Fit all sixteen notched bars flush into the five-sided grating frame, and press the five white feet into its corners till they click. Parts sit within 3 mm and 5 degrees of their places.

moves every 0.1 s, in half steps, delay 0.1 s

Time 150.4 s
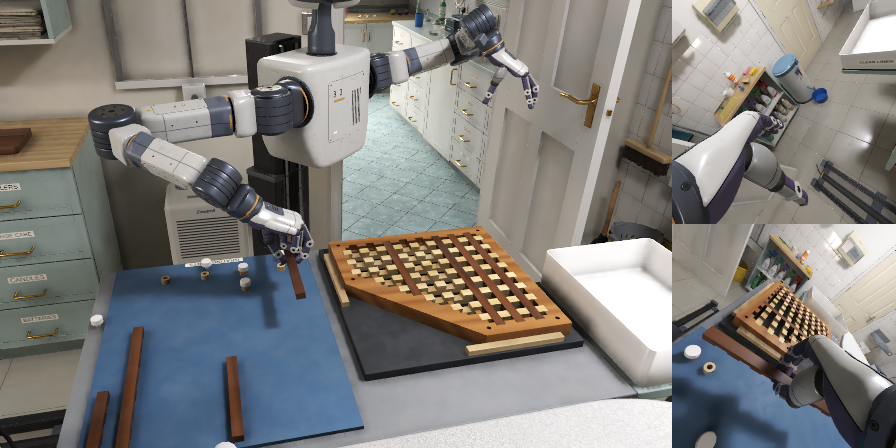C529 R481654488513599501597487522013t515534624i523562625m506562625r490542556l478542551e386602525 L616610614500600500405500531096t515512623i521394624m504394625r487393622l472396602e598591700

R618500518500500490500
R616500518498500490500
R616502516498500490500
R618500516500500490500
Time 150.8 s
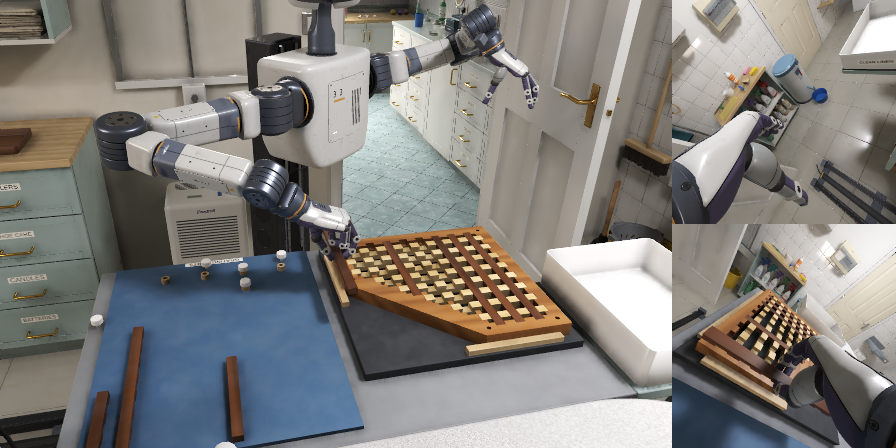C529 R508654492520598502595480523013t515534624i523562625m506562625r490542556l478542551e400601504 L616610614500600500405500531096t515512623i521394624m504394625r487393622l472396602e598591700

R616500516501500492500
R616502516498500490500
R614508516498500490500
R608516515501500492500e598506440
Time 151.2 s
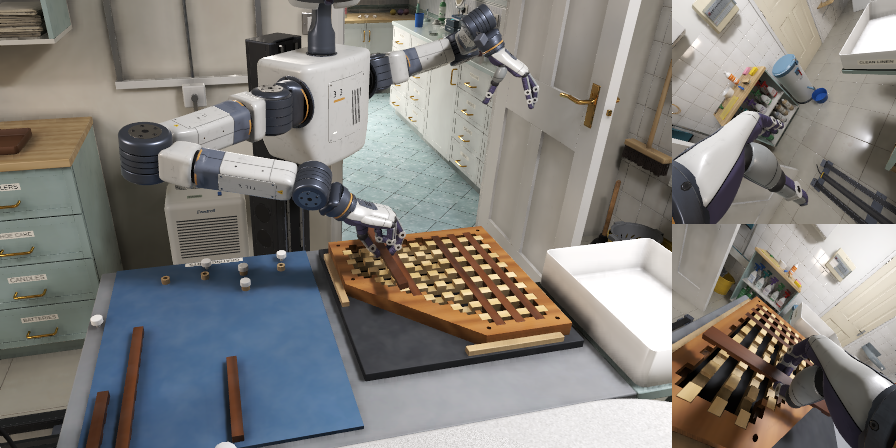C529 R531654496526597502594474523013t515534624i523562625m506562625r490542556l478542551e419602489 L616610614500600500405500531096t515512623i521394624m504394625r487393622l472396602e598591700

R584524509501500494500e582502457
R554534506499500494500
R525532502
R506518499
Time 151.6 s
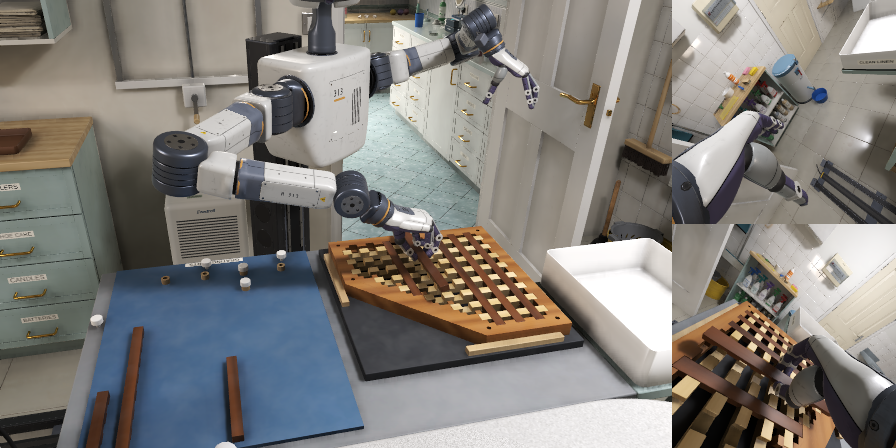C529 R547660498529596503593471523013t515534624i523562625m506562625r490542556l478542551e431603482 L616610614500600500405500531096t515512623i521394624m504394625r487393622l472396602e598591700

hold
hold
hold
R500508498
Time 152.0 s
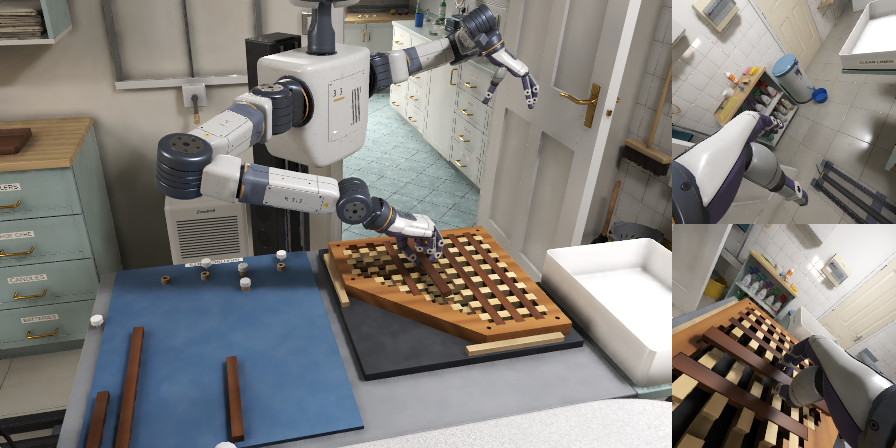C529 R547661498530595503593470523013t515534624i523562625m506562625r490542556l478542551e431603482 L616610614500600500405500531096t515512623i521394624m504394625r487393622l472396602e598591700

R500514498
R500516498
R500512500
R499506504
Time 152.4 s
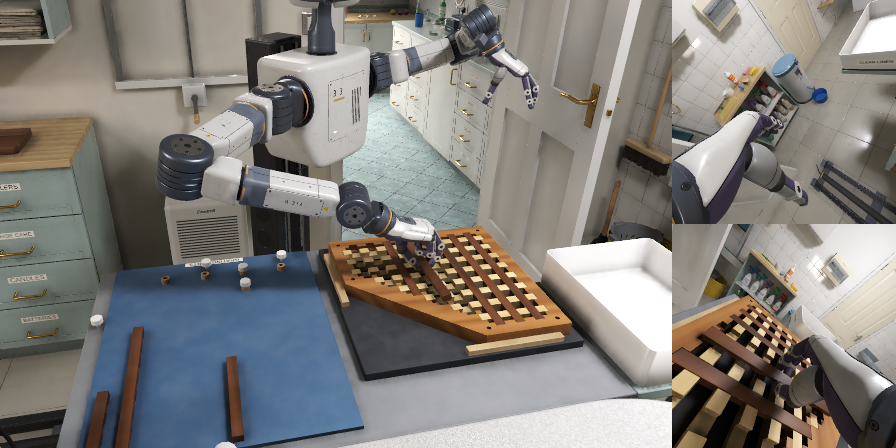C529 R547664498530595503593470523013t515534624i523562625m506562625r490542556l478542551e432603482 L616610614500600500405500531096t515512623i521394624m504394625r487393622l472396602e598591700

R499504506502500500500
R499504504506500501500
R500506500509500503500
R500504498505500507500
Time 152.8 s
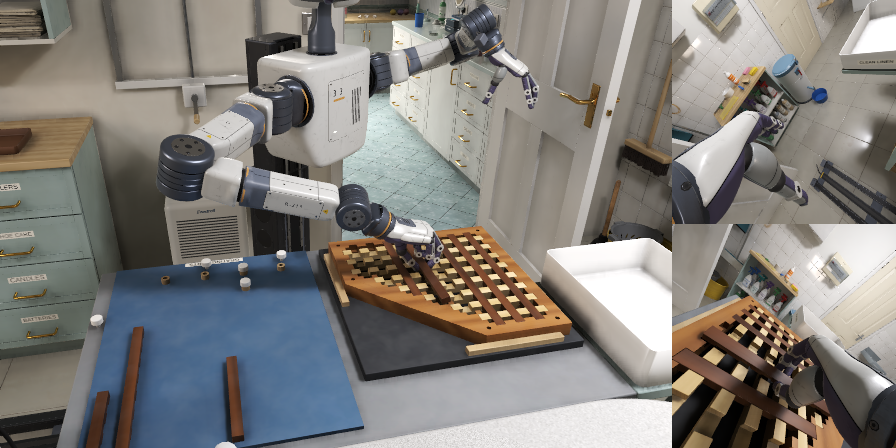C529 R547665498529595505593470522013t515534624i523562625m506562625r490542556l478542551e432604482 L616610614500600500405500531096t515512623i521394624m504394625r487393622l472396602e598591700

R498502498500500510500
R496502499498500512500
R496502499496500515500
R500500498495500517500
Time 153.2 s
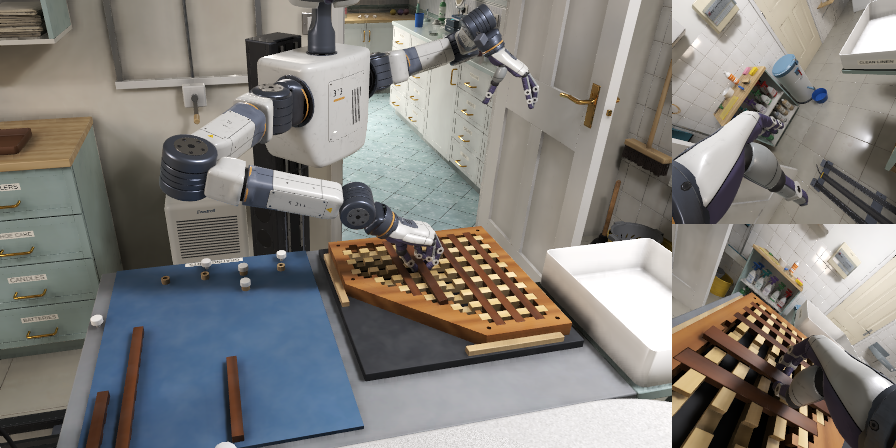C529 R546665498522597506595477522013t515534624i523562625m506562625r490542556l478542551e433603482 L616610614500600500405500531096t515512623i521394624m504394625r487393622l472396602e598591700

R504500499495500521500
R506500499495502521500
R506500499497502519500
R504500499498500512500
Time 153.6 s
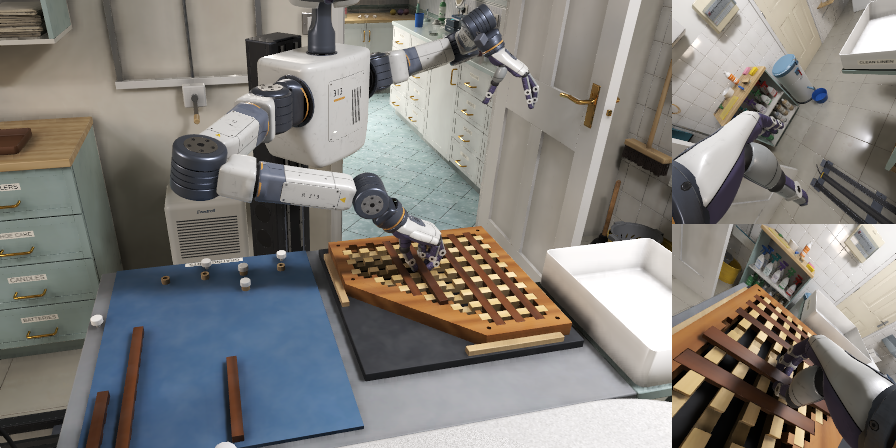C529 R546665498508600502597492522013t515534624i523562625m507562625r490542556l478542551e440602479 L616610614500600500405500531096t515512623i521394624m504394625r487393622l472396602e598591700

hold
hold
R500502500
hold
Rt501508497i499495498m500496498
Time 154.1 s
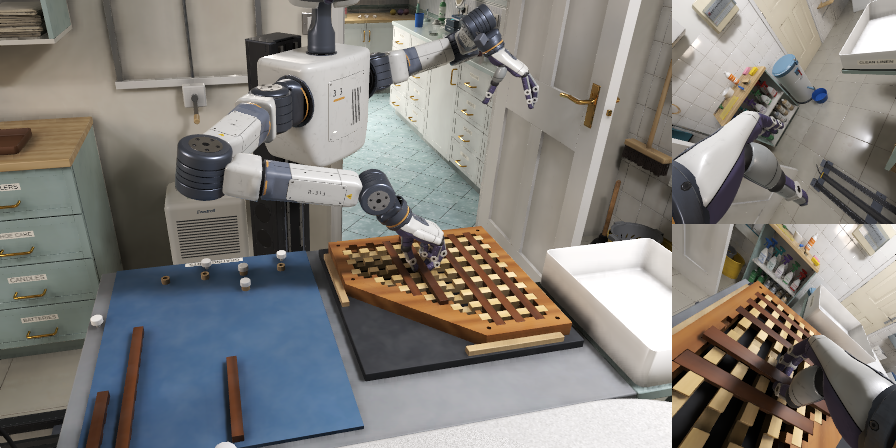C529 R546665498505600502597494522013t515534624i523562625m506562625r490542556l478542551e441602479 L616610614500600500405500531096t515512623i521394624m504394625r487393622l472396602e598591700

Rt500501500i500499500m500500501
Rt500498500i500502500m500502500
Rt500497500i500504500m500504500
Rm500504500
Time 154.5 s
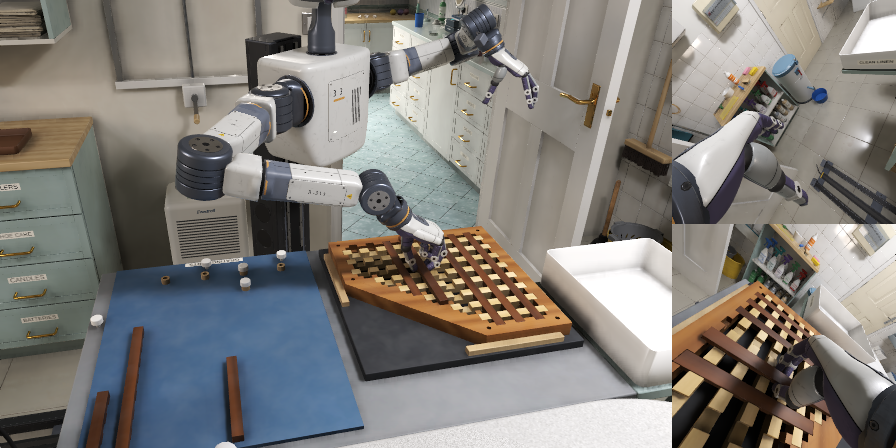C529 R547665498505600502597494522017t515531624i523563625m506563625r490542556l478542551e441602479 L616610614500600500405500531096t515512623i521394624m504394625r487393622l472396602e598591700

Ri500502500
Ri500499500
Ri500499500m500503501
hold
R500500500
R498488498
R493470493m500502501
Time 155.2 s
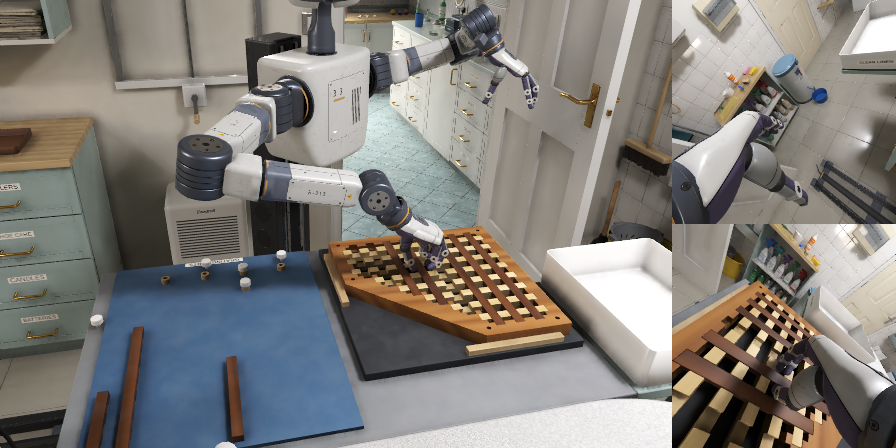C529 R546665498505600502597495522021t515530624i523565625m506566625r490542556l478542551e441602479 L616610614500600500405500531096t515512623i521394624m504394625r487393622l472396602e598591700

R478460477t500499500i500501500m500500501r500499502l500499502
R452464453t500498500m500499500r500499504l500499503
R428476432500500502500l501497504
R416488420r500499506l501499505
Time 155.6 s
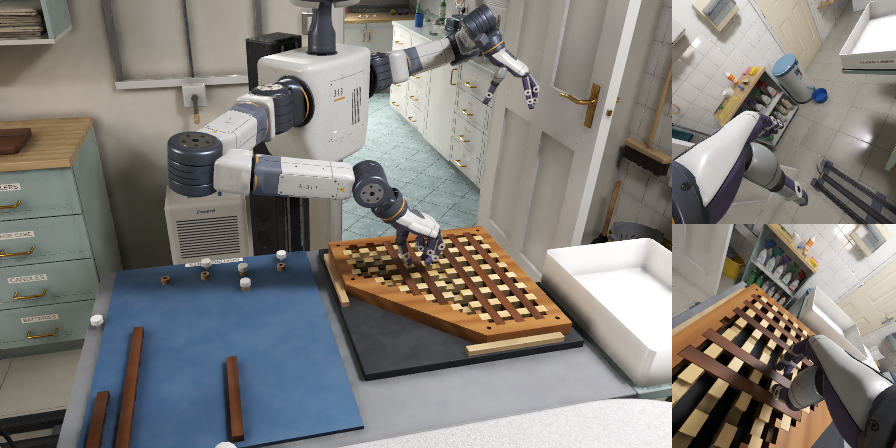C529 R540658492505600501597495522022t515529624i523565625m506567625r490541559l478541553e431601482 L616610614500600499405500531096t515512623i521394624m504394625r487393622l472396602e598591700

R416496416
R416500416500500502500r500499505l500500503
R416500418498500502500t500499500r500500502
R414500418498500502500r500500502l500500502
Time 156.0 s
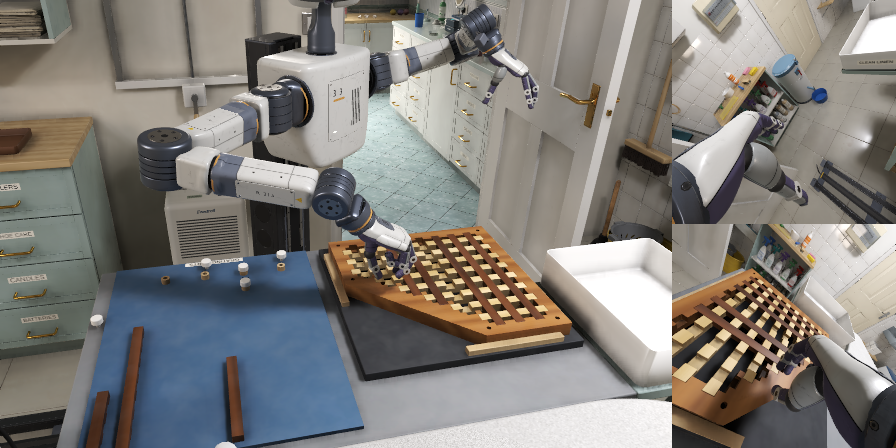C529 R523657475504600502597495522023t515528624i523566625m506566625r490540565l479539558e419601489 L616610614500600500405500531096t515512623i521394624m504394625r487393622l472396602e598591700

R414500417
R414500417501500504500
R416502416
R416502418
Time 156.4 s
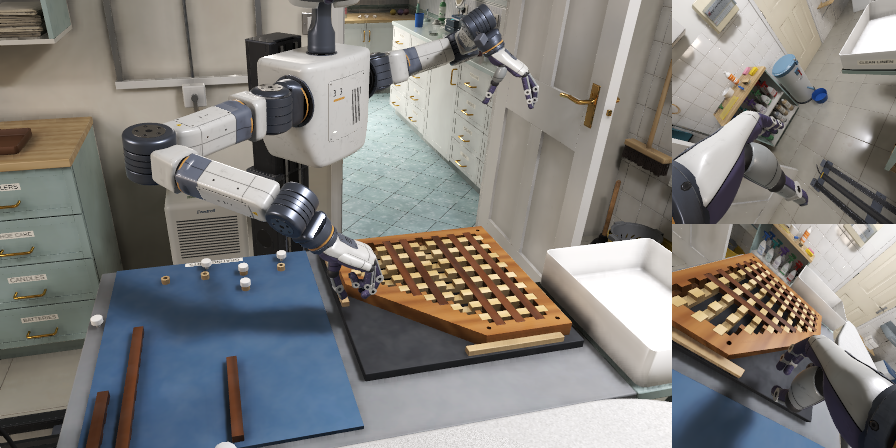C529 R507657460503600501597496522024t515527624i523566625m506566625r490540566l478539559e414600492 L616610614500600500405500531096t515512623i521394624m504394625r487393622l472396602e598591700

R416500418498500502500
R414500418
R414500417
R414500417
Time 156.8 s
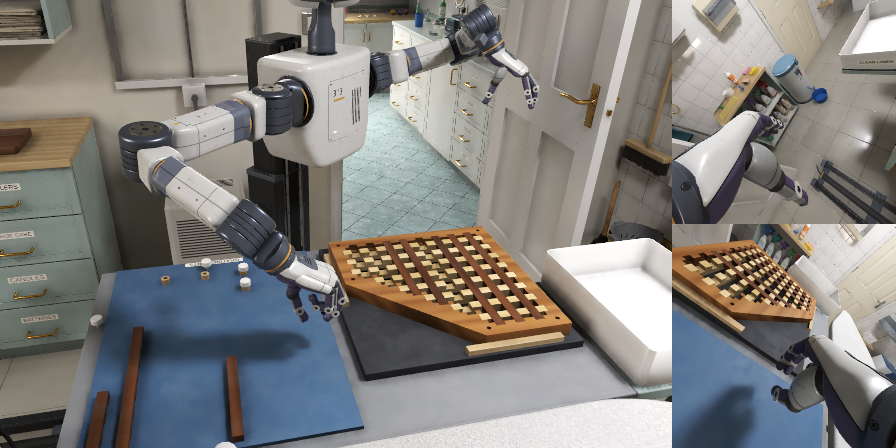C529 R488657441502600501597497522024t515527624i523566625m506566625r490540566l479539559e412600493 L616610614500600500405500531096t515512623i521394624m504394625r487393622l472396602e598591700

R416502416499500504500
R418504418
R421512421
R426526429e561504464 Le498500500
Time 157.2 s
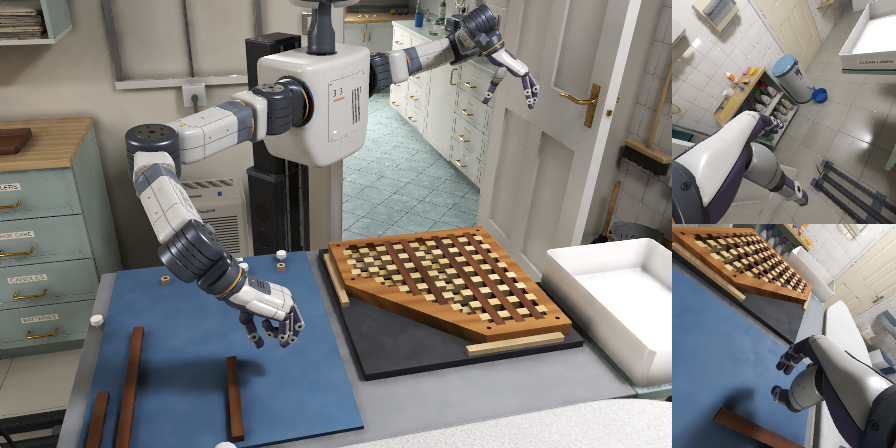C529 R473657426501600500597499522024t515527624i523566625m506566625r490540566l479539559e417601490 L616610614500600500405500531096t515512623i521394624m504394625r487393622l472396602e598591700

R443538444
R466540465
R486536486
R495518495
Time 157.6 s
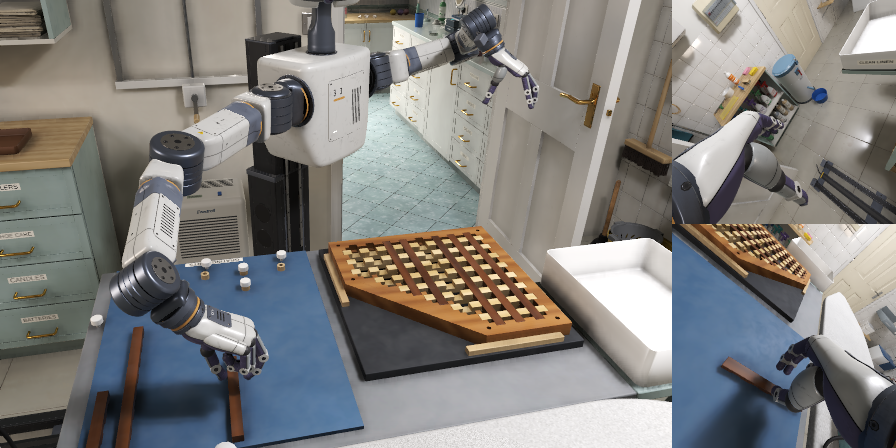C529 R460665414501600500597499522024t515527624i523566625m506566625r490540566l479539559e430603483 L616610614500600500405500531096t515512623i521394624m504394625r487393622l472396602e598591700

hold
R500500500500502502500
R500500500
hold
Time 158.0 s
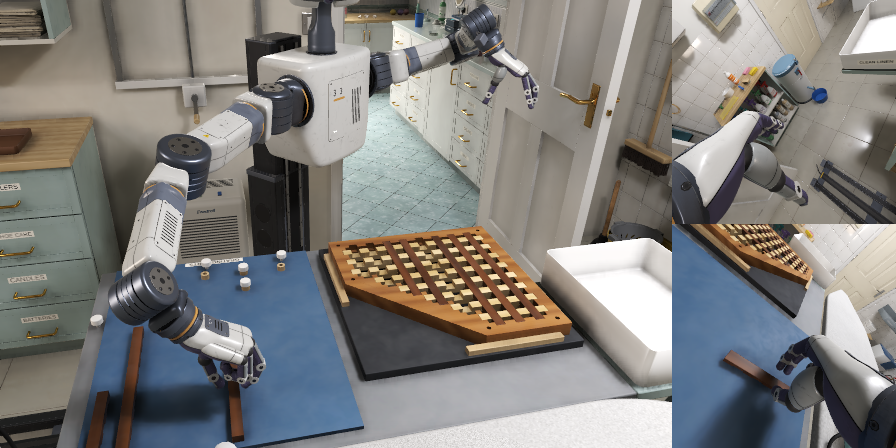C529 R460666414500600500598500522024t515527624i523566625m506566625r490540566l479539559e430603483 L616610614500600500405500531096t515512623i521394624m504394625r487393622l472396602e598591700

hold
hold
R500516502
R503530504498498500500
R503536504
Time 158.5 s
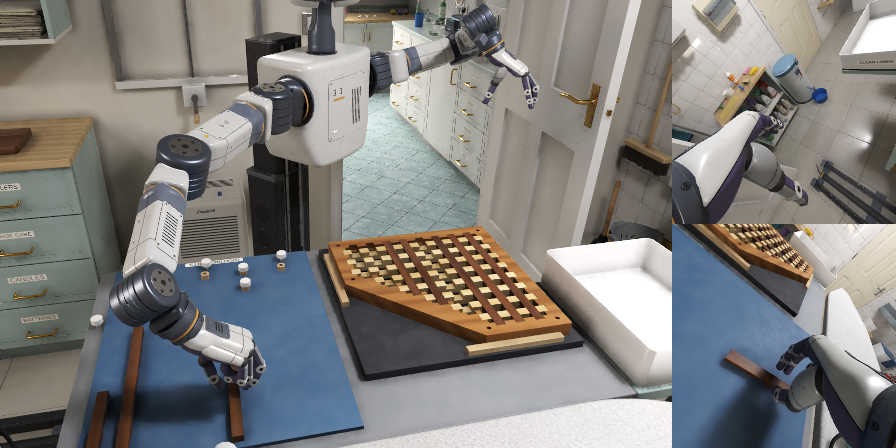C529 R460669414500600500598500522024t515527624i523566625m506566625r490540566l479539559e430604483 L616610614500600500405500531096t515512623i521394624m504394625r487393622l472396602e598591700

R500534500t500504500i501497500m500495500
R500522500
R500510500
Rt500503500i500497500m500497500
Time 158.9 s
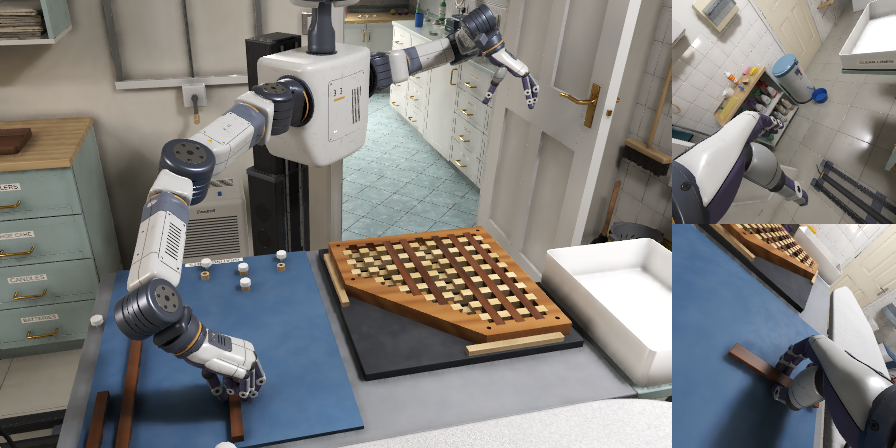C529 R460674414500600499597500523017t515530624i524563625m506562625r490540566l479539559e432606482 L616610614500600500405500531096t515512623i521394624m504394625r487393622l472396602e598591700

Rt500498500i500497500m500499500
Rt501505499i499499500m500497499r500500499
Rt502513496i499496498m499494497r500500497l500500497
Rt502520493i498494497m499492496l501500497
R500490500t502518494r500500497
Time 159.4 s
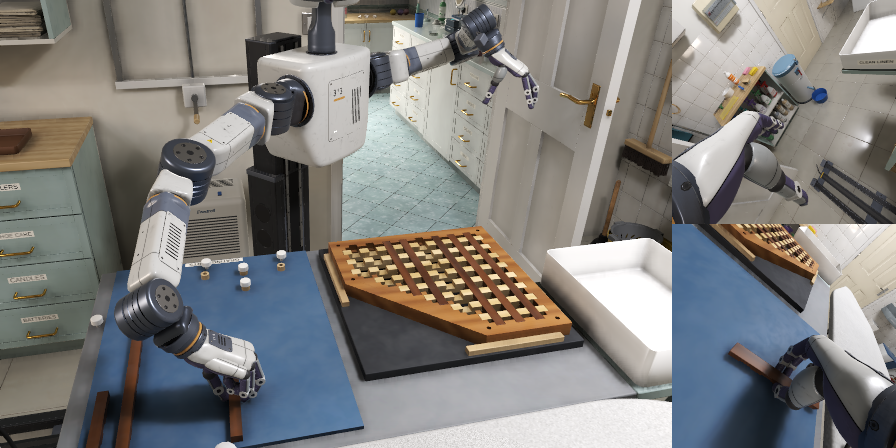C529 R460674414500600499597500523014t515533623i523562624m506561625r490540564l479539557e432606482 L616610614500600500405500531096t515512623i521394624m504394625r487393622l472396602e598591700

R500470500i499492498m500491497r500500497l501501498
R505442505t501516495i499491498m500491496l501500498
R511420517502500498500r500500497l500500498
R524418537501500496500r500500497l500500498
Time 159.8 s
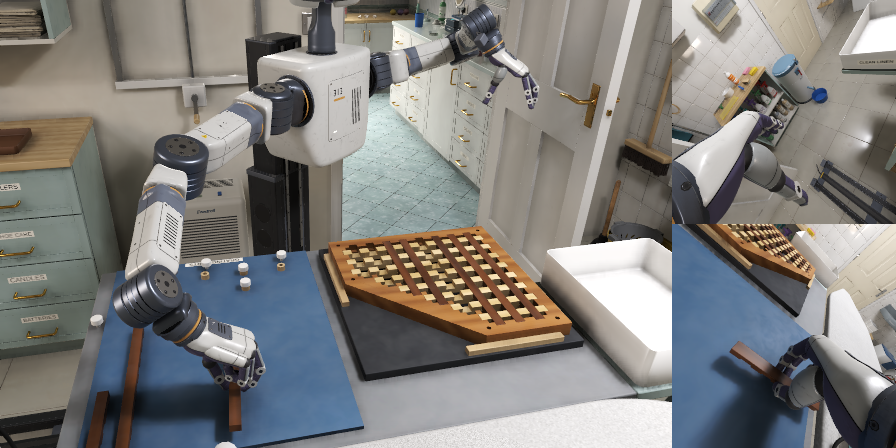C529 R461663415500600500597500523013t515533623i523561625m506560625r490540561l479540555e427602484 L616610614500600500405500531096t515512623i521394624m504394625r487393622l472396602e598591700

R542436562501500494500
R560460582501500492500r500501497l500501498
R567482591500500490500e433506547 Le500498500
R570496594500500490500
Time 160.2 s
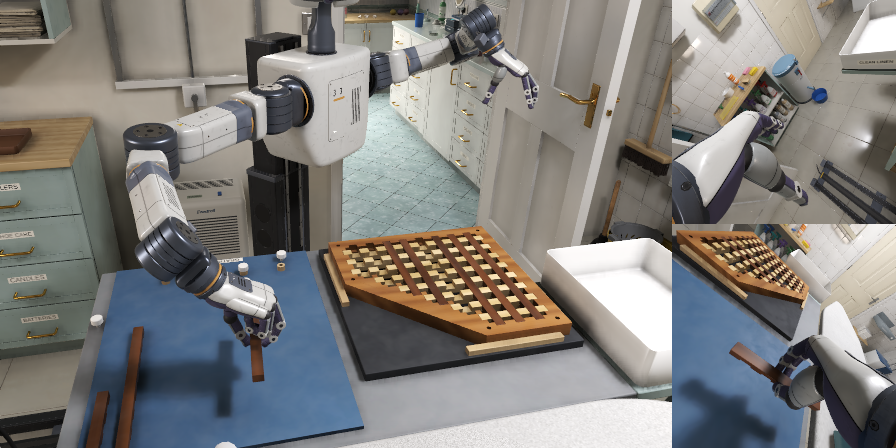C529 R470654428504600500597496523013t515533624i523561625m506560625r490541558l479540553e415600491 L616610614500600500405500531096t515512623i521394624m504394625r487393622l472396602e598591700

R570500596500500490500t500517494r499501499l500501499
R568502597502500489500
R570502598502500489500
R570502596502500489500i499493497r500502499
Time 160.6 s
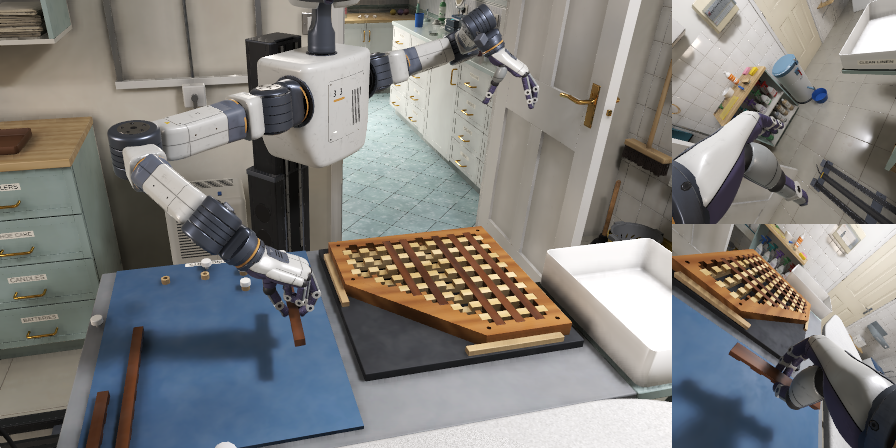C529 R486654450511599500597489523013t515533623i523561625m506560625r490542557l478542551e403601500 L616610614500600500405500531096t515512623i521394624m504394625r487393622l472396602e598590700

R568502595502500489500e485506519
R568502595502498488500e486506514
R570500594500498488500e491504509
R568502595500500490500
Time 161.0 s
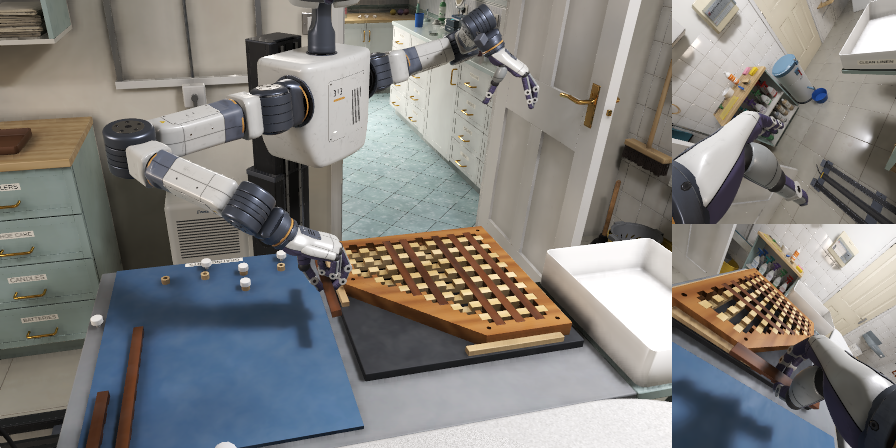C529 R500654469519598500596482523013t515533623i523561624m506560625r490543556l478542551e401602503 L616610614500600500405500531096t515512623i521394624m504394625r487393622l472396602e598590700

R570500594500500490500
R570502596500500490500
R570500594500500490500
R565506593502500489500
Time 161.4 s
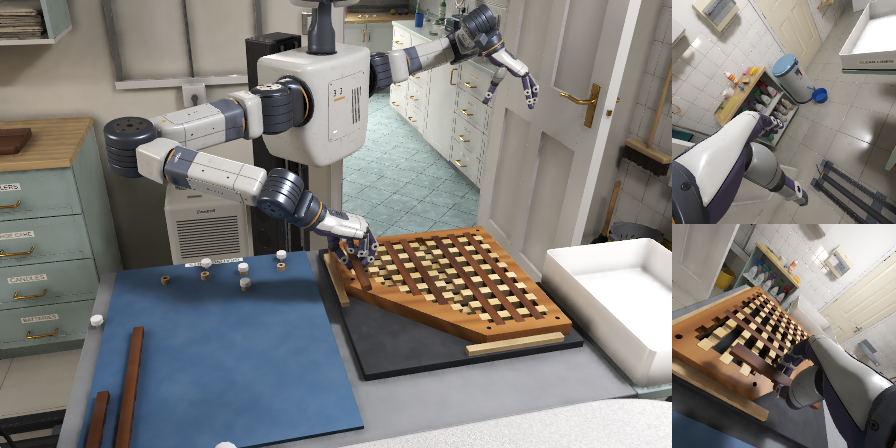C529 R515654489525597500594476523013t515533623i523561624m506560625r490543556l478542551e403601501 L616610614500600500405500531096t515512623i521394624m504394625r487393622l472396602e598590700

R560516586502500489500
R547528565
R531534542499498496500
R513530520
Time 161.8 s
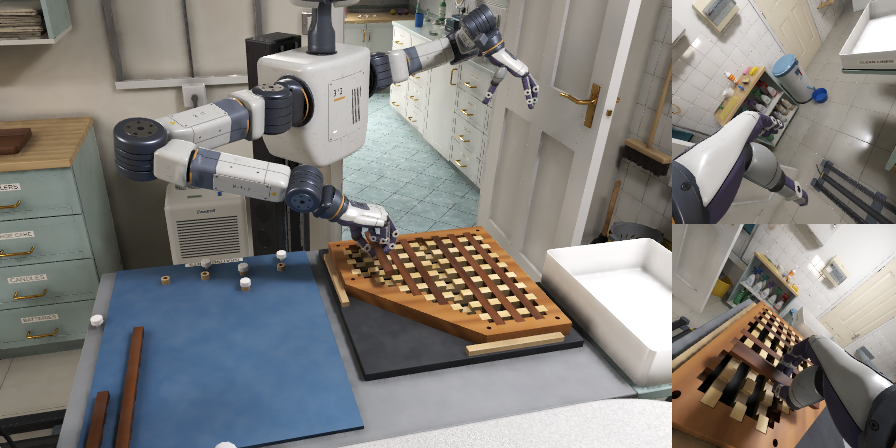C529 R524658502529596501593472523013t515533623i523561624m506560625r490543556l478542551e408600496 L616610614500600500405500531096t515512623i521394624m504394625r487393622l472396602e598590700

R503516508500500498500
hold
R500500498
hold
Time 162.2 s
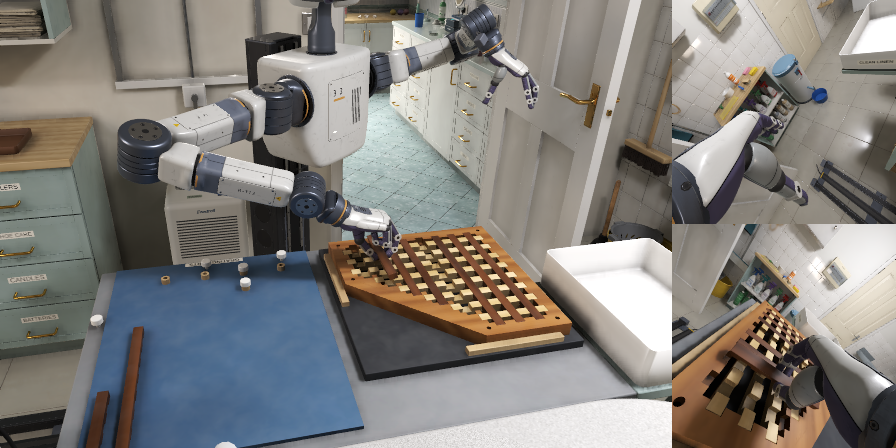C529 R525661503530595501593471523013t515533623i523561624m506560625r490543556l478542551e410600495 L616610614500600500405500531096t515512623i521394624m504394625r487393622l472396602e598590700

hold
R500506500498498498500
R500512500496498499500
R500514500
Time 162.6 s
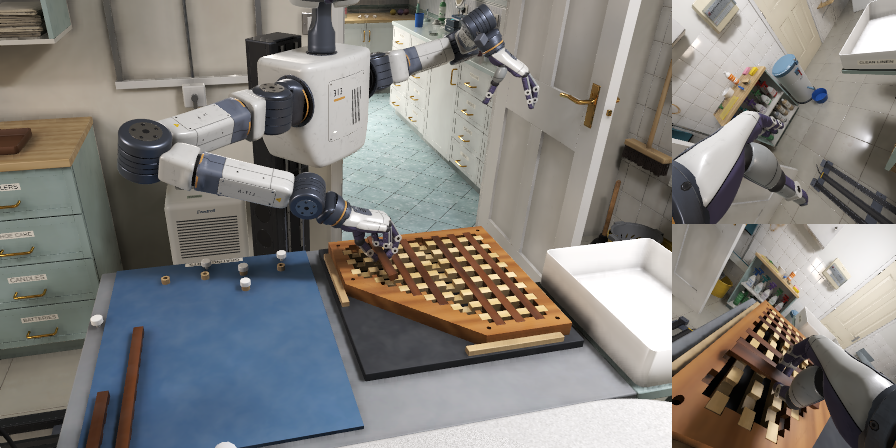C529 R525662503531595500592470524013t515533623i523561624m506560625r490543556l478542551e410601495 L616610614500600500405500531096t515512623i521394624m504394625r487393622l472396602e598590700

R500512500
R500508502
R499504504504500501500
R499504504508500501500
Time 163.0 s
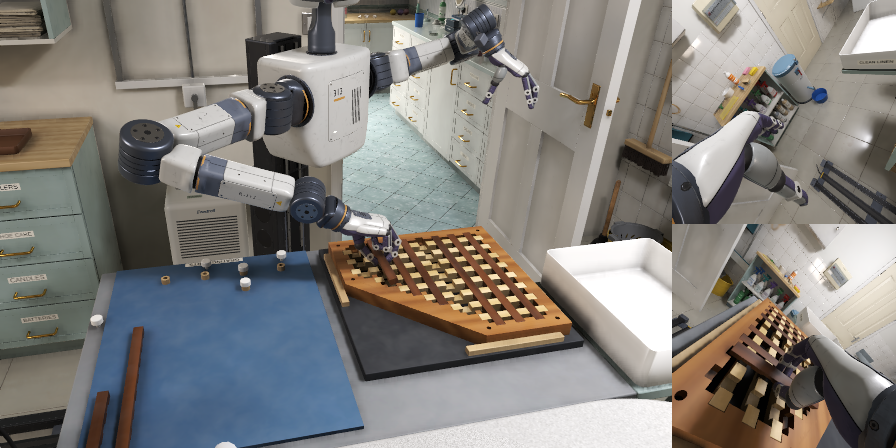C529 R525664504530595500592470524013t514533623i523561624m506560625r490543556l478542551e411601494 L616610614500600500405500531096t515512623i521394624m504394625r487393622l472396602e598590700

R500506500509500503500
R500506498505500507500
R499502496502500512500
R498500498498500514500
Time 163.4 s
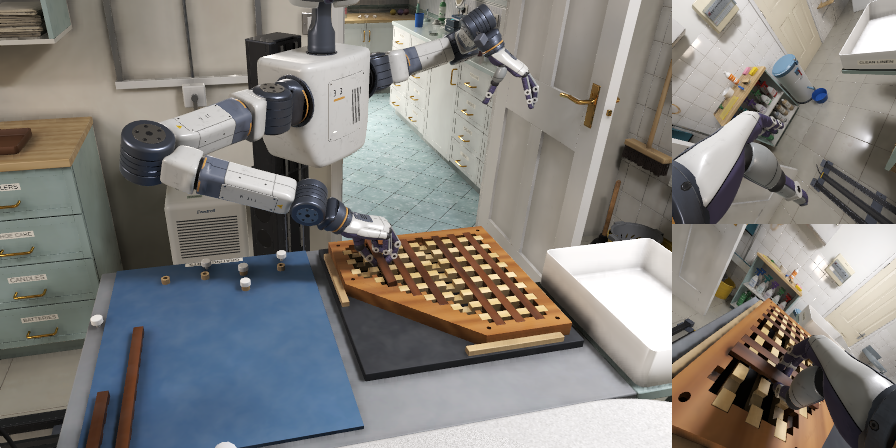C529 R525665504526596504594474523013t514533623i523561624m506560625r490543556l478542551e412601493 L616610614500600500405500531096t515512623i521394624m504394625r487393622l472396602e598590700

R498500498496500515500
R500500500495500517500
R502500500495500519500
R504500499495500521500t500516495
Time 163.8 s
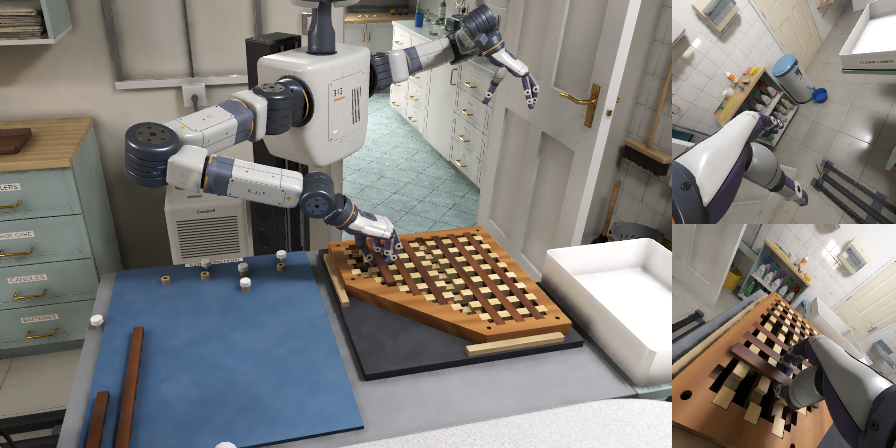C529 R525665503514599501596486524013t514533623i523561624m506561625r490543556l478542551e416601491 L616610614500600500405500531096t515512623i521394624m504394625r487393622l472396602e598590700

R506500499497500519500
R504500499498500512500
hold
hold
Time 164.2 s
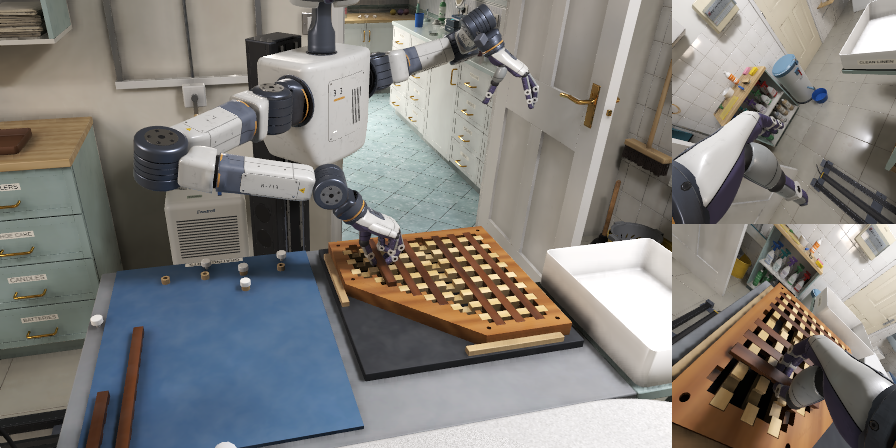C529 R525665503505600500597495524013t514533624i523561624m506561624r490543556l478542551e420602488 L616610614500600500405500531096t515512623i521394624m504394625r487393622l472396602e598590700

Rt500512496i500495499m500493498
Rt500504499i500498500m500498499
Rt500499500i500501500m500501500
Rt500497500i500503500m500503500
hold
Ri500502500
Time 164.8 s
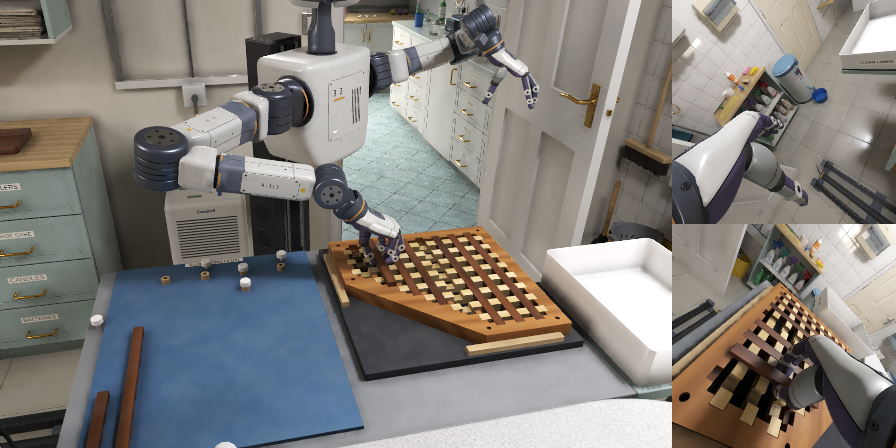C529 R525665503505600500597495524018t514530624i524563625m506562624r490543556l478542551e420602488 L616610614500600500405500531096t515512623i521394624m504394625r487393622l472396602e598590700

Ri500499500
hold
R500496500m500502501
R495482497500504500500
R491466491500508500500t500499500i500501500m500502500r500499502l500499501
